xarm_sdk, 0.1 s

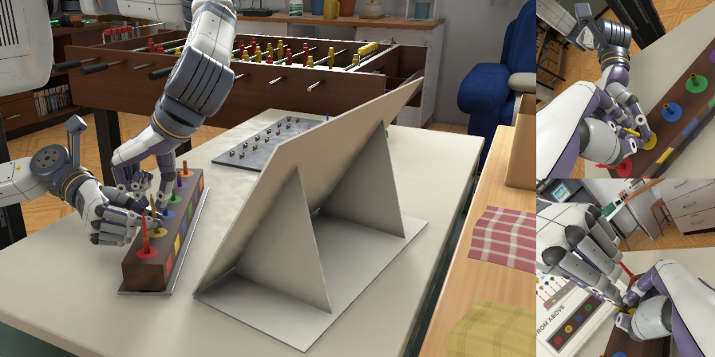R 512 37 72, 77 58 -27, 60 -80 0, 0, tips 15 38 124, 16 54 126, 7 44 65, -10 43 57, -21 41 53. L 513 36 107, 0 1 -100, 95 32 1, 4, tips 15 -33 124, 15 -61 125, 6 -44 73, -10 -40 64, -21 -39 59. Base. Camera 1098 -397 448, -58 71 -40, 78 63 0
right.set_servo_cartesian([512.3, 36.7, 72.1, -179.8, -74.1, 36.5])
right.set_gripper_position(0)
right.move_thumb(15.3, 38.0, 124.1)
right.move_index(16.4, 53.8, 125.6)
right.move_middle(6.6, 44.1, 65.1)
right.move_ring(-9.7, 42.5, 57.4)
right.move_little(-21.4, 41.1, 52.6)
left.set_servo_cartesian([512.9, 35.7, 107.4, 179.7, -0.5, 108.7])
left.set_gripper_position(35)
left.move_thumb(14.9, -33.2, 124.3)
left.move_index(15.5, -60.6, 125.4)
left.move_middle(6.4, -43.6, 73.3)
left.move_ring(-9.8, -40.1, 63.7)
left.move_little(-21.4, -38.9, 59.1)
base.move(0.0, 0.0, 0.0)

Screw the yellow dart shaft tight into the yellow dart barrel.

right.set_servo_cartesian([511.5, 36.2, 72.3, -179.9, -74.1, 36.6])
right.set_gripper_position(3)
right.move_thumb(15.3, 43.5, 122.1)
right.move_index(17.4, 47.7, 123.6)
right.move_middle(6.6, 44.1, 66.1)
right.move_ring(-9.7, 42.5, 58.4)
right.move_little(-21.0, 41.1, 52.6)
left.set_servo_cartesian([512.9, 35.5, 108.4, 179.8, 0.1, 137.8])
left.set_gripper_position(32)
left.move_thumb(15.3, -33.4, 124.3)
left.move_index(15.3, -60.6, 125.3)
left.move_middle(6.1, -43.5, 73.9)
left.move_ring(-9.8, -40.0, 65.7)
left.move_little(-21.1, -39.0, 59.4)
base.move(0.0, -0.1, 0.0)
